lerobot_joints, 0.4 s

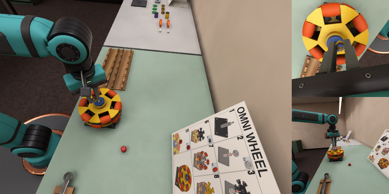R joints -8 -23 120 0 82 -115, 420 50 152, 0 0 -100, -83 -55 0, 16. Camera 590 -260 581, 3 60 -80, 100 2 5
{"j1.pos": -8.0, "j2.pos": -22.6, "j3.pos": 120.4, "j4.pos": 0.0, "j5.pos": 82.4, "j6.pos": -115.5, "grip.pos": 14}

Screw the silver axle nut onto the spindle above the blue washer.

{"j1.pos": -9.4, "j2.pos": -22.3, "j3.pos": 120.2, "j4.pos": -0.2, "j5.pos": 82.3, "j6.pos": -135.0, "grip.pos": 0}
